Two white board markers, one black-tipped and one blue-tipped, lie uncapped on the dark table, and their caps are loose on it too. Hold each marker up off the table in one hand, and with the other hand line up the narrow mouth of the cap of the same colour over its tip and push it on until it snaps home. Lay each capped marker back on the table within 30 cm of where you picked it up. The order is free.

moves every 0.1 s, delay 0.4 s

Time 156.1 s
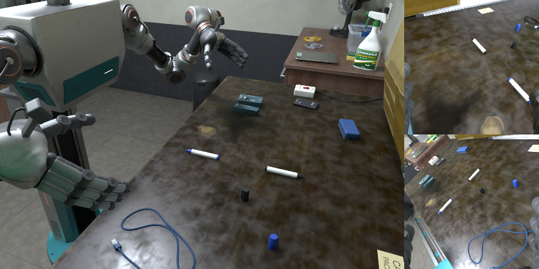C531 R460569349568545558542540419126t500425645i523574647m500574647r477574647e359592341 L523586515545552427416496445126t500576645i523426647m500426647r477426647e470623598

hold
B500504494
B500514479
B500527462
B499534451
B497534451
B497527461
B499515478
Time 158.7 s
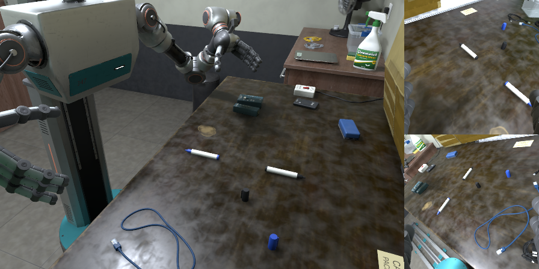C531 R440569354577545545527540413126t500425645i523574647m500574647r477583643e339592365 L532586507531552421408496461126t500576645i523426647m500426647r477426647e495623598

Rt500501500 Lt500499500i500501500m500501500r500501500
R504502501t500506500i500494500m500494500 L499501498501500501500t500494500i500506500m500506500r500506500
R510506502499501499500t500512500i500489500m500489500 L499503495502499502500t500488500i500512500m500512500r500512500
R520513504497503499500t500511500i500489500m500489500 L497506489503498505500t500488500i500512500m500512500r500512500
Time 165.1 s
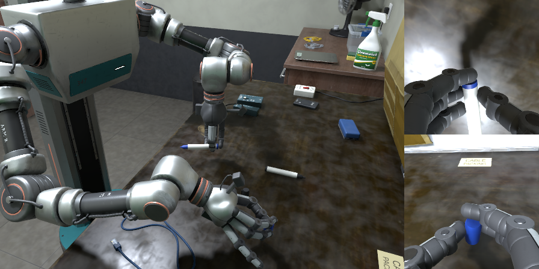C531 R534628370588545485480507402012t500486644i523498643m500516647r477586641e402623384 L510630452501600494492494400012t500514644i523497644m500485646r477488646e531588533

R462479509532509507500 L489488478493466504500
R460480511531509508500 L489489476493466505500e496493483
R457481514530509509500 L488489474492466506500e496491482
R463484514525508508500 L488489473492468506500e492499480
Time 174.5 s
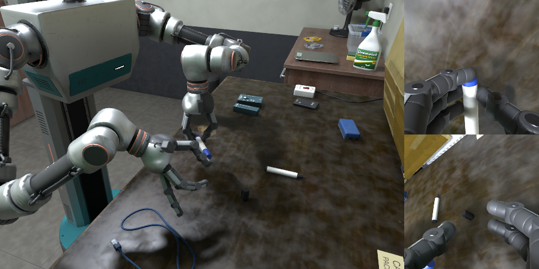C531 R502615396587550500471550419036t500473645i523526646m500526647r477602629e381628383 L500624451502600492599499514012t500514644i523494645m500484647r477486647e531583530

R517517515483491498500 L499512500
R511513510489494498500 L500506500
R506509505494497499500 L500503500
L500501500
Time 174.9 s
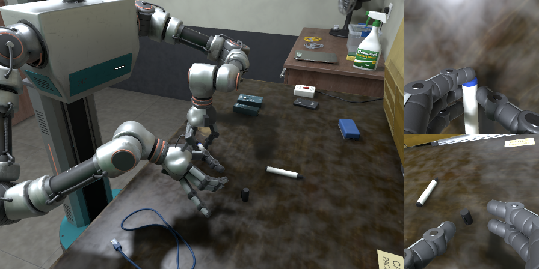C531 R512624404589545500494511401036t500473645i523526646m500526647r477602629e385626382 L502639461499600504597501523012t500513644i523495646m500484647r477486647e532587537

hold
hold
R504503500 L500500500t500496498i500501499m500503499r500503499
R508508499 L500501500t500499500i500501500m500501500r500501500
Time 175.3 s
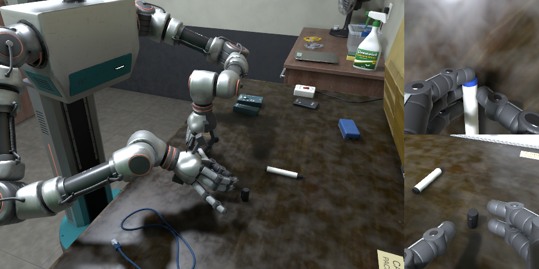C531 R518631408590543500504491400036t500473645i523526646m500526647r477602629e388626383 L502643461499600504597501523012t500514644i523494645m500483647r477486647e531589537

R514515499499501499500 Lt500501500i500499500m500499500r500499500
R518520499 Lt500501500i500498500m500498500r500498500
R518518499 Lt500502500i500497500m500497500r500497500
R515513500 Lt500503500i500497500m500497500r500496500
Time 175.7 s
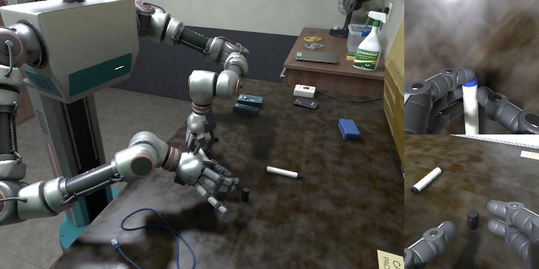C531 R519632408590543500504491400036t500473645i523526646m500526647r477602629e389626383 L502643461499600504597500523013t500514644i523494645m500483647r477486647e531589537

R510507500 L500498500t500508500i500486501m500493500r500490500
R505503500t500503500i500498500m500496499 L500494500t500508500i500486501r500488500
R502501500t500505500i500496500m500494499 L502486499500499500500i500488501m500497499r500493500
R501500500 L506477497500497500500t500504500r500498500
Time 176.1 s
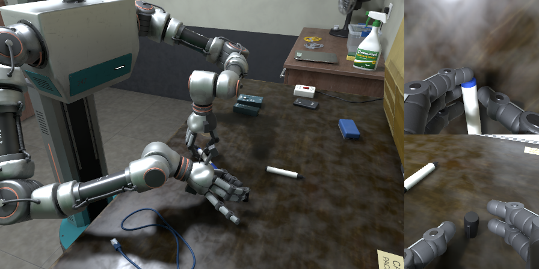C531 R527639408591542499503491401036t500473645i523526646m500526647r477602629e393628386 L502643461499600504597500523017t500516645i523492645m500481647r477485647e531589537

Rt500505500i500496500m500496500 L519471492500490500500i500497500
Rt500505500i500496500m500496500 L533470486499482499500r500501500
Rt500505500i500496500m500496500 L542476482499477499500
Rt500505500i500496500m500496500 L547483480499475499500
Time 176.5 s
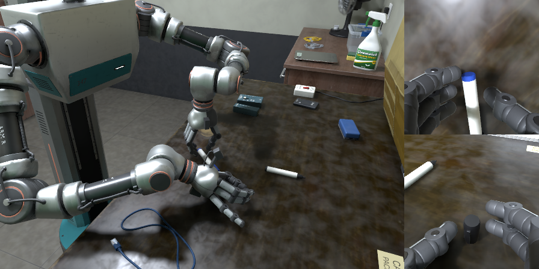C531 R529641408591542499503491400029t500476645i523523646m500522646r477602629e396628387 L502638461499600504597500525030t500523645i523479646m500476647r477475647e532588537

Rt500505500i500496500m500496500 L549489479499474499500
Rt500505500i500496500m500496500 L550494478499473498500
Rt500502500i500496500m500499500 L550499478499473498500
Rt500499500i500496500m500501500 L549502479499474498500
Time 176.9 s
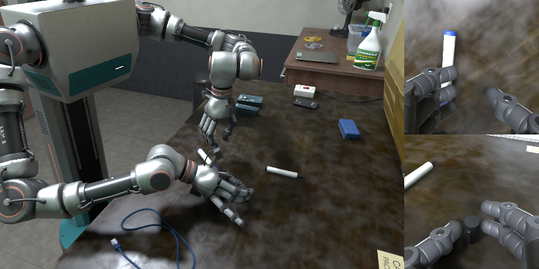C531 R529641408591542499503491401019t500481645i523519646m500518646r477602629e396628387 L518627454498600502586500551031t500525645i523477646m500476646r477476647e533581534

Ri500496501 L544509481499478498500
Ri500496501 L536514485499484499500
Ri500495500 L522514490499490499500
Ri500494500 L510512495499495498500
